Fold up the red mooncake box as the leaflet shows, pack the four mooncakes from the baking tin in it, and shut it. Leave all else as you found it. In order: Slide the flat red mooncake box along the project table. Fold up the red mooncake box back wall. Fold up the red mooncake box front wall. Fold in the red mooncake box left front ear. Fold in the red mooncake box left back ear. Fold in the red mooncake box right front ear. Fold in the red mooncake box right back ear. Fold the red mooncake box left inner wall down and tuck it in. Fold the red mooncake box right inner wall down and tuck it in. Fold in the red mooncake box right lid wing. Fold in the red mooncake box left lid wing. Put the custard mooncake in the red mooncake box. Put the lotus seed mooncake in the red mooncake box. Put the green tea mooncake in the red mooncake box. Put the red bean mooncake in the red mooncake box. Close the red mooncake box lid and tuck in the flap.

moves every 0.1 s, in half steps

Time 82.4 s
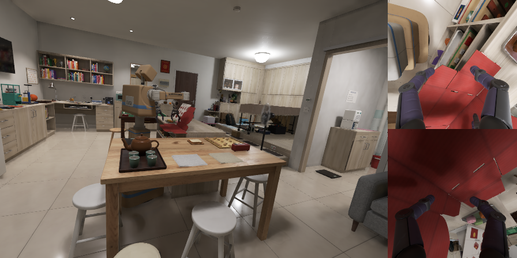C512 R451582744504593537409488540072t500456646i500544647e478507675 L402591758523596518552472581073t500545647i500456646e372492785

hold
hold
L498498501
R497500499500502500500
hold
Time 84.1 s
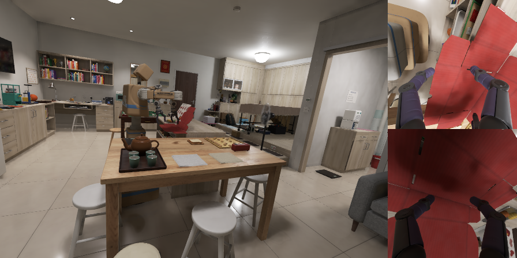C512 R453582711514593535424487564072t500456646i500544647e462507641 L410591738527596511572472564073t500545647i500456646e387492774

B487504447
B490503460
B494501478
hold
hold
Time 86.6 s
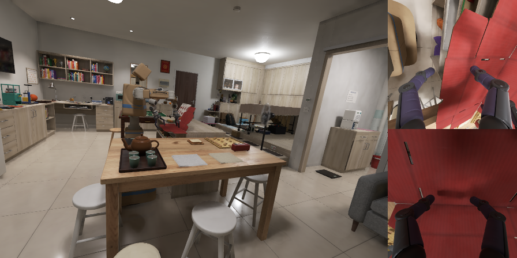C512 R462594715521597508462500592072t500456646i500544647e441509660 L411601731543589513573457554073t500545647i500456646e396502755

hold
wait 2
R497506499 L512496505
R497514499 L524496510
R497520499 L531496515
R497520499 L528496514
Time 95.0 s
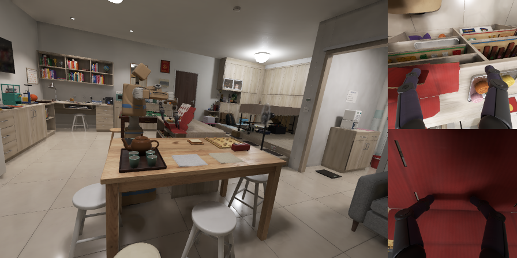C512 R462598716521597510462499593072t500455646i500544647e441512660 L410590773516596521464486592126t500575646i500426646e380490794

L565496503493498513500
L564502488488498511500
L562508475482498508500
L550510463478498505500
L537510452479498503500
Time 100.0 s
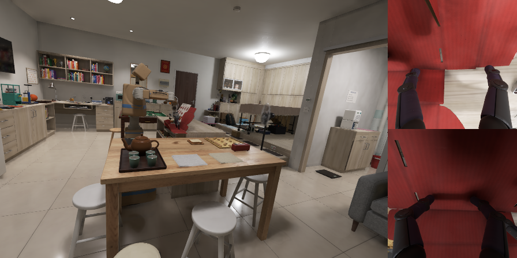C512 R462598716521597510462499593073t500455646i500545647e441512660 L454596761514599506463500593126t500575646i500425646e395506770

Rt500497501 L504500500
L479490503500500500500
L457480510
Ri500511500 L450476521499500503500i500501500
L448480531498500505500i500502501
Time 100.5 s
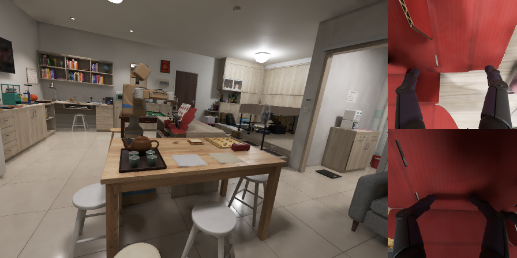C512 R462598716521597509462499593073t500456646i500545647e441512660 L448593763514599506463500593126t500575646i500424645e392503777

Rt500497500 L457486538498500505500
L467490539498500505500
L477492540503500505500
L485492536507500505500e496488505
L492492534512500505500e503486489
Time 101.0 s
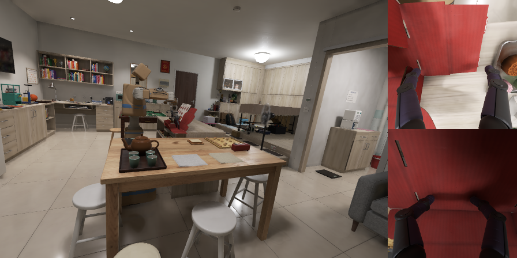C512 R462598716521597509462499593073t500455646i500545646e441512660 L440590774509599508464496593126t500575646i500426646e388499786

L496488534515500506500e506488483
Ri500511501 L503472535514500504500
L508460532513500502500
L507468521
L502486508
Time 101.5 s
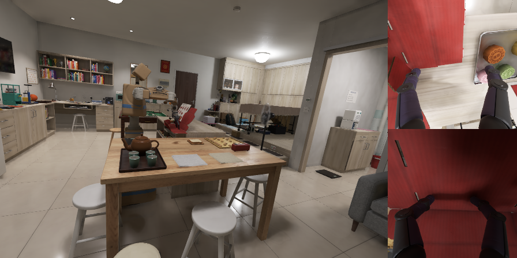C512 R462598716521597509462499593073t500455646i500545646e441512660 L441584781507598517464487592126t500575646i500426646e388495783

hold
hold
R494494497 L498460488502500499500t500499501i500502501
R494470497 L496426477501500497500t500496500i500504500
R493438495t500501500i500504500e500452500 L495436457500500496500t500494502i500510503
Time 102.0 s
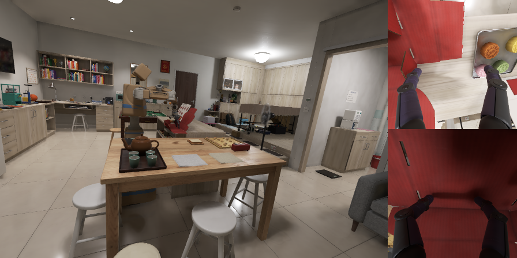C512 R462595716521597509462500592085t500453646i500554647e442511660 L442575779509598518464487592126t500572647i500429647e387490782

R490414490i500500499e497424495 L493470442497500495500t500497500i500504500e500480484
R487404484t500511499i500485500e494408489 L493492433496500493500t500499500i500501500e507490480
R485400476t500496500i500497500e489402481 L496496431498500492500t500494501i500510502
R477430446497500499500t500497500i500497500e495414462 L496500434498500492500t500498499i500502499
R470462416495500498500t500489500i500505499e507440442 L496500434496500493500t500498499i500502499
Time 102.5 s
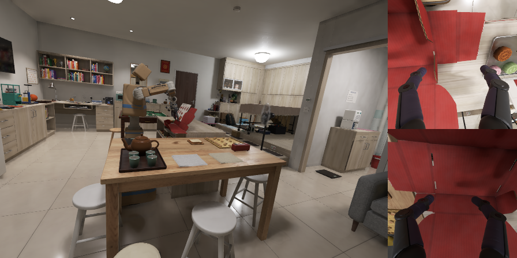C512 R458574708522597508462501592078t500453646i500548647e441488654 L441573762515598516463491592113t500566647i500437648e388487778

R467486399494502497500t500490500i500507499e512460434 L497498433496500493500t500499498i500499498e509492470
R467496395494502497500t500492500e510466435 L497498433499500494500t500497499i500502499e509488463
R466500393493500495500t500490500i500510500e508476436 L496498434499500494500t500496500i500503500e510494465
R466500398494500497500t500497500i500504500e509486438 L497496436496502493500t500495500i500504500e509502470
R468502397494500497500t500491500i500511500e506490440 L497498436496502493500i500504500
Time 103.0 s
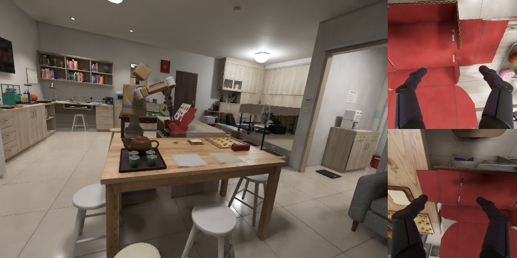C512 R449573680526596503463507592100t500441646i500558647e443479636 L441573745521597513463495593106t500562646i500440647e390485770

R467500395493502495500t500498500i500503500e506490440 L497498436496500493500t500497500i500504500
R467500399493500495500t500490500i500512500e497484449 L495500437498500492500t500498500i500504500
R469502403494500497500t500497500i500503500e490478453 L497504440498500492500t500498500i500504500
R477512428495500498500t500489500i500511500 L499514457t500497500i500504500
R488522461 L504524477498500496500t500497500i500503500
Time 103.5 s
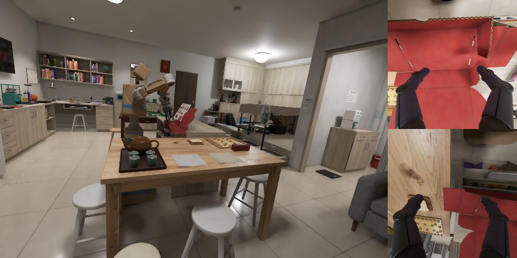C512 R443575658530595500463512592120t500432647i500568647e442475623 L441575731526596512463498593097t500558646i500445647e392486761

R495530478497500499500e501504511 L506532490t500497500
R490534482496498500500i500501500e472458552 L507534492t500497500
R495538482497500499500e452438586 L507542492499502498500t500495501i500510501
R508558489499502498500 L513566499t500500501i500502500
R513572495e535568526 L517580506t500493500i500512500
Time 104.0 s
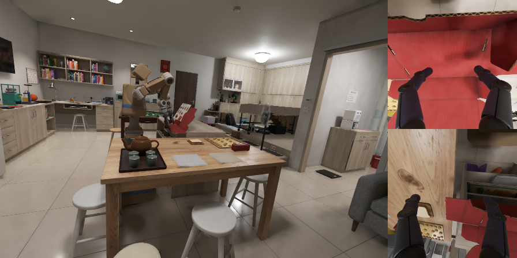C512 R443586653531595497463514592126t500426646i500574647e438471636 L444587729527596511463500593085t500553647i500451647e395495758

R508552498e535564501 L512552505t500501499i500496499
R502516499e515526494
L496496500
Lt500501500
hold
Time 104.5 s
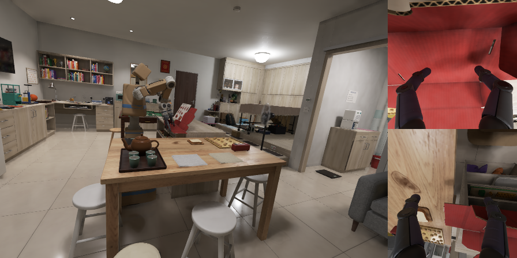C512 R444593653530595498463514592126t500426646i500574647e442478636 L446594729527596511463500593089t500554646i500448646e396500757

hold
hold
L496496502
R496498502
hold
L496498502
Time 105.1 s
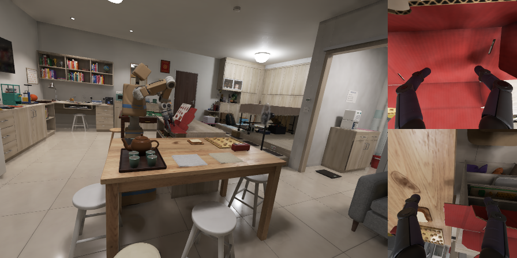C512 R444593653530595498463514592126t500426646i500574647e443479636 L446594729527596511463500593090t500553646i500448646e396500757

hold
hold
R496496502 L496508500
L496520500
R514490504e506504474 L497530499e503536501
R539484508e515512444 L498530501e503538501
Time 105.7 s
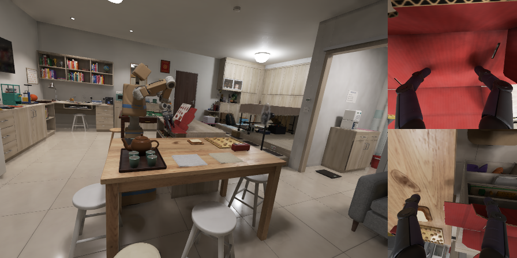C512 R446592654530595498463514592126t500426646i500574647e443479635 L445598729527596511463500593089t500553646i500448646e396503757

R557484516499500503500e518522433 L496522500
R561490524498502508500e518530449 Li500499501
R555494534495502512500e516536475 L496514502
R547494545494502515500e514540501
R536500553500502516500e514542508 Li500498502
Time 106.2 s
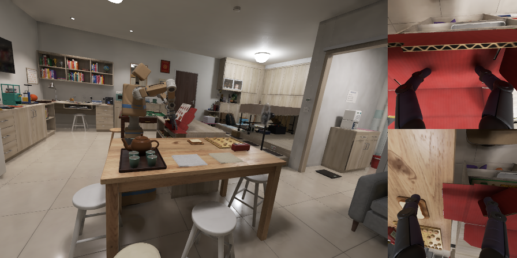C512 R460590662520598494463513592126t500426646i500574647e447486624 L446599729528595511464500593089t500554646i500448646e396505758

R527508558505502518500e511538517 Li500497502
R513510557510502518500i500501499 Lt500499501
R497508561514502517500
R480506559509502513500
R466506555503500510500i500503499 Li500496501
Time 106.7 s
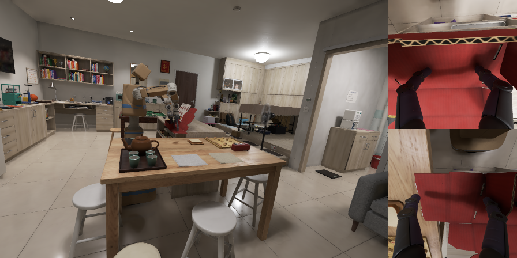C512 R460593677505600501463501593126t500426646i500572647e449494630 L446599729528595510464501593089t500554646i500449646e396505758

R454506546499500507500
R449508535498500505500i500503499 Lt500498500i500495501
R450510521498500505500
R457508510498500505500i500502499 L496516502
R471504502i500502499 Li500495501
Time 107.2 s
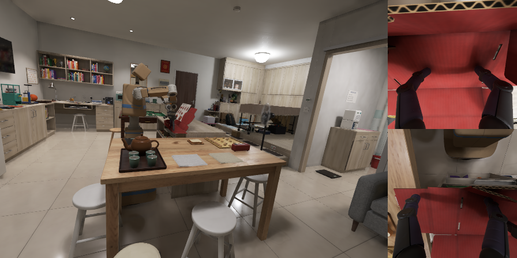C512 R449596683500600500463500593126t500426646i500574646e448496638 L445599729528595510464501593089t500553646i500448647e396505758

Lt500499501
R512494498
R538488495503500496500i500501500 Li500495501
R552484483503500494500
R551484472502500492500e501482472
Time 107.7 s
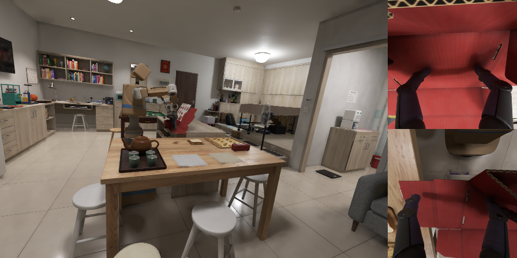C512 R456594681503600502463499593126t500426646i500576646e449496635 L445598729528596510464501593089t500553646i500448647e396505758

R541488463501500493500i500498501
R531492460501500493500 Li500494500
R522492461498500492500
R513492461495500491500
R507490464491498489500
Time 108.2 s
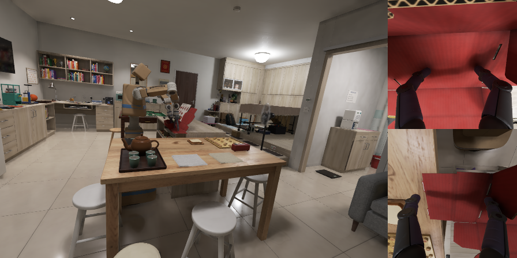C512 R463592671510600500463503593126t500426646i500575647e449493627 L445599729528596510464500593089t500553646i500448646e396505758

R507490467491498487500
R533492468491500489500 Li500493501
R569496469493500492500e504514491
R596498472495500496500e506522494
R603500475495500496500e506524506
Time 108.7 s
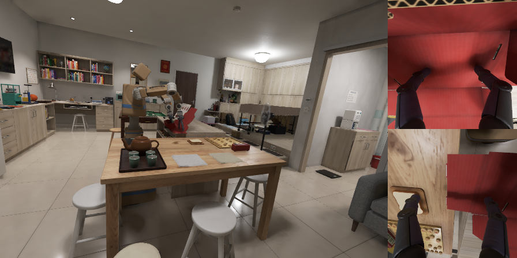C512 R476591663516599494463511592126t500426646i500574647e449494624 L445598729528595510464501593089t500553646i500448647e396505758

R602498490e505530522
R600498511499500494500 Lt500500499i500493500
R595498527
R591498537499500494500
R565496547501498493500e483554594 Li500492500
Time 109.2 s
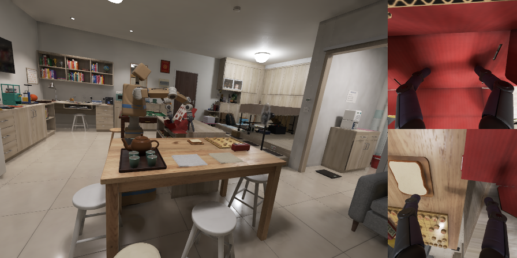C512 R504592666519598493464514592126t500426646i500574647e449502639 L445599729528596510464501593089t500553645i500448646e396505759

R522496561e478546581 Lt500500501
R480500550501500497500
R453500522
R441494496500500500500 Lt500501501
R437488485499500503500
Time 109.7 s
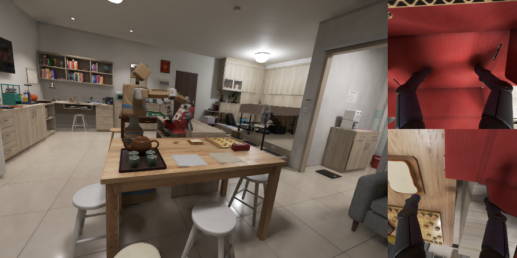C512 R498591673521598493464514592126t500426646i500574647e449505641 L445599729528596510464501593089t500553646i500447646e396505758

R439486488498500505500
R437484498498500505500e502478478
R438488511502500508500e499476489
R439496522509500511500e499482487
R447506532514500513500i500501499e502500487
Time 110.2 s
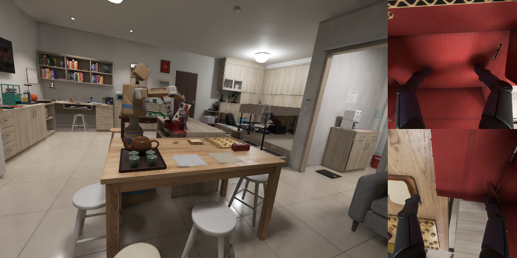C512 R483589674516599495463511592126t500426646i500573647e449499634 L445599729528595510464501593089t500553646i500448646e396505758

R461506545517500511500e502506495
R473506554515500506500 Li500491501
R483506560509500500500i500503499
R495510562i500504499
R507516558503498496500 Li500491500
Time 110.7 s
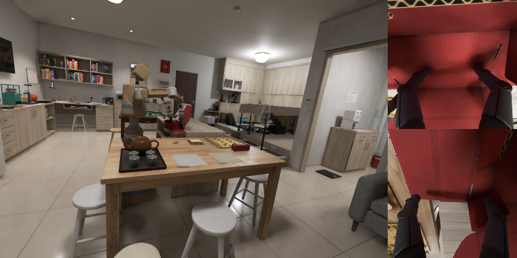C512 R477592689512599505463500593126t500426646i500574647e449501639 L445598729528595510464501593089t500553646i500448647e396505759

R514518550i500503499
R518516536502500495500i500502499
R514512522 Lt500502500i500491499
hold
R495494491500500500500
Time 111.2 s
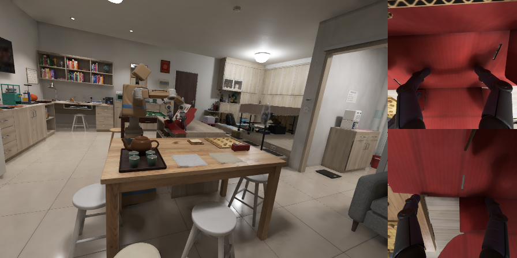C512 R480595696514599506463500593126t500426646i500576646e447506648 L445599729528596510464501593089t500553646i500447647e396505758

R480482472499500503500i500499500
R477476458i500499500
R481476449499500503500
R492482445497500504500i500499501 Li500490500
R501486447496500505500
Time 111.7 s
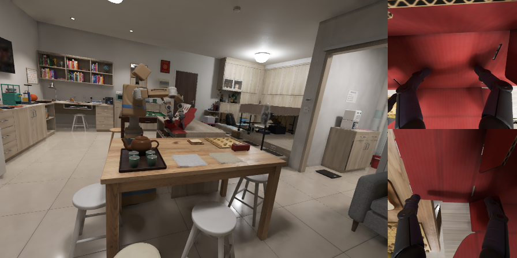C512 R476591684512599505463500593126t500426646i500575646e449501636 L445599729528595510464501593089t500553646i500447646e396505758

R508490452495500503500
R513494461494500501500
R517494468490500499500
R522490470487500493500
R526480477486500492500 Lt500502501
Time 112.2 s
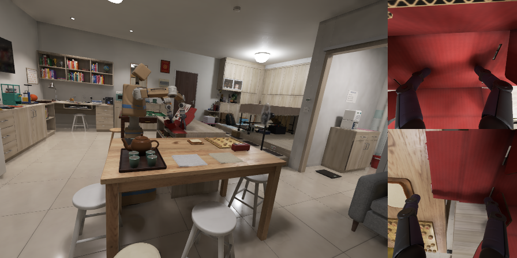C512 R481589675514599497463508592126t500426646i500574647e450500632 L445599729528596510464501593089t500553646i500447646e396505758

R531464481488500491500
R523462487492500493500
R512476493e495482512
Lt500503500
hold
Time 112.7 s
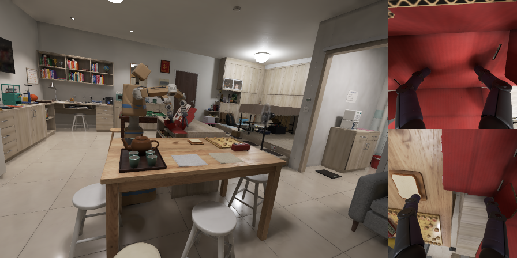C512 R485583672517598492463514592126t500426646i500574647e449495635 L445598729528595511463500593090t500553647i500447647e396505758

hold
Lt500503499
R496498502501502502500
R495498503505514509500
R490498503510524518500
R489500504512530521500
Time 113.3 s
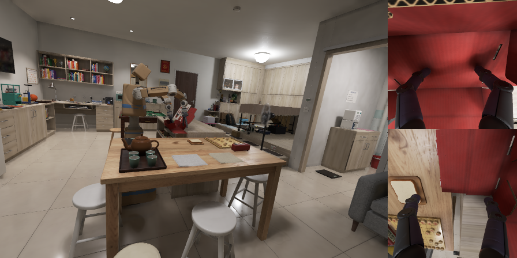C512 R485584673513599494469510594126t500426646i500574647e449496635 L446599729528595510464501593090t500554646i500447647e396505758

R489500504514530522500e501506502
R487498505514532522500e500502500 Lt500502500
R489496504514530522500
R489500504513530523500
R489500504513530523500
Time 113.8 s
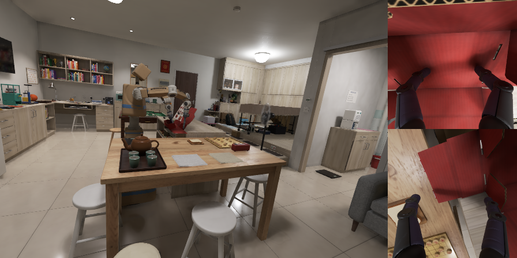C512 R482584674491599506498493600126t500426646i500574647e449499635 L446599729528595510464501593090t500553646i500447647e396505758

R486500503514530522500 Lt500502501
R488500502514532522500e506516485 Li500490499
R486502503513532523500e503514489
R487504505513530523500
R485504506514530522500
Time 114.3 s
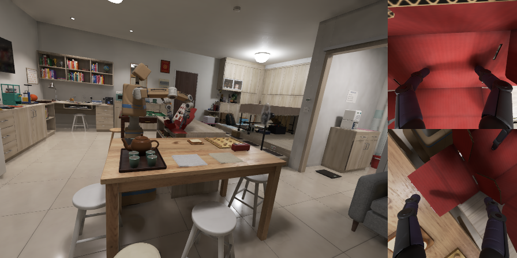C512 R478585676475594523529484595126t500426646i500574647e450503631 L446599729528595511463500593092t500554646i500445646e396505758

R485504506514530522500 Li500493500
R485504506514530522500
R484506509512530521500
R482510510513530523500 Li500494500
R483512511514530522500 Lt500501500i500498501
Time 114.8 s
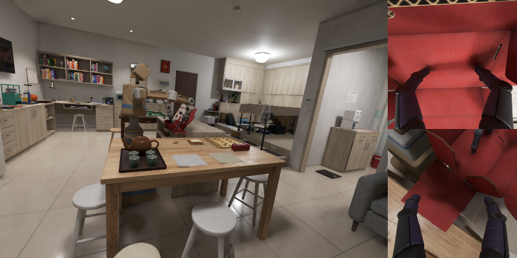C512 R475587678466584542556482581126t500426646i500574647e451511623 L446599729528595511463500593092t500554646i500445646e396505758

R482514512514532522500 Lt500496500i500507501
R480516513514532522500 Lt500492500i500513501
R480518513514530522500
R479520516514530522500 Lt500492501i500511501
R480522518514530522500 Lt500494501i500508501
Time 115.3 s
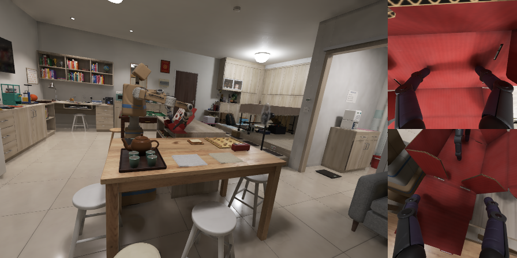C512 R470591682465571562579487560126t500426646i500574647e449523611 L446599729528595510463500593092t500555646i500446646e396505758

R479522516514530522500 Lt500495501i500507501
R479520516514530522500 Lt500496500i500505501
R481518515513530520500 Li500504501
R487510509508520514500 Lt500497500
R493502504 Li500503501
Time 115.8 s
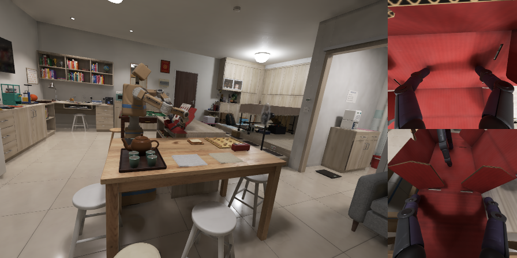C512 R466597686471558576593497537126t500426646i500574647e444536602 L446599729528595511463500593092t500554645i500446646e396505758

Lt500498501
hold
hold
Rt500495497i500504497
Rt500486491i500514492
